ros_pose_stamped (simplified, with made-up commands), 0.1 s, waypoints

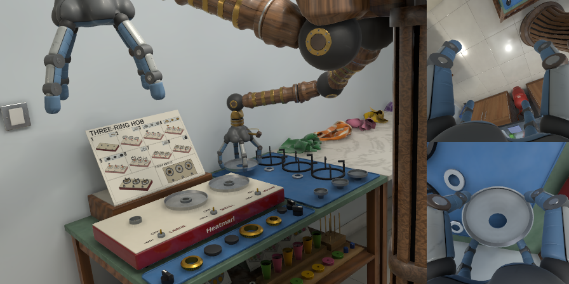R 726 -505 63, 0 0 -100, 78 63 0, 152, tips 0 -87 179, 86 -1 179, 0 84 179, -85 -1 179. L 359 623 581, 0 0 -100, 0 -100 0, 195, tips 0 110 179, 110 0 179, 0 -110 179, -110 0 179. Base. Camera -171 1145 661, 51 -82 -25, -86 -51 -10
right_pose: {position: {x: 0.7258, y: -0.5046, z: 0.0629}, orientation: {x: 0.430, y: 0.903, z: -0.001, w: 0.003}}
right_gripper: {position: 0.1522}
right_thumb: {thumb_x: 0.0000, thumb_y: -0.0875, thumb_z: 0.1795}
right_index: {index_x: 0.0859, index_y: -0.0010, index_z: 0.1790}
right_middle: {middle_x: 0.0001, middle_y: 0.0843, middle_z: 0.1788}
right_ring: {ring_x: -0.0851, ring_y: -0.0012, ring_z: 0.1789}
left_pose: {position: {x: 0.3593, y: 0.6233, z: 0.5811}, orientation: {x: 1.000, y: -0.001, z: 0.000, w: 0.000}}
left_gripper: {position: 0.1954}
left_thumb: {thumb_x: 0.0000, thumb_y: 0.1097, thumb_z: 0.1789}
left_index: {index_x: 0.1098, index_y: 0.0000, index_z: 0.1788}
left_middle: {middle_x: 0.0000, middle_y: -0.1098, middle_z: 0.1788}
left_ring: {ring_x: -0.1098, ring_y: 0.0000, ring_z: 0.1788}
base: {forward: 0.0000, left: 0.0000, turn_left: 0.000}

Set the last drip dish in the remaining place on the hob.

right_pose: {position: {x: 0.7117, y: -0.4852, z: 0.0803}, orientation: {x: 0.429, y: 0.903, z: -0.003, w: -0.001}}
right_gripper: {position: 0.1377}
right_thumb: {thumb_x: 0.0000, thumb_y: -0.0755, thumb_z: 0.1799}
right_index: {index_x: 0.0605, index_y: -0.0002, index_z: 0.1787}
right_middle: {middle_x: -0.0002, middle_y: 0.0602, middle_z: 0.1784}
right_ring: {ring_x: -0.0598, ring_y: 0.0003, ring_z: 0.1785}
left_pose: {position: {x: 0.3588, y: 0.6239, z: 0.5808}, orientation: {x: 1.000, y: 0.000, z: -0.001, w: -0.001}}
base: {forward: 0.0000, left: 0.0001, turn_left: 0.000}
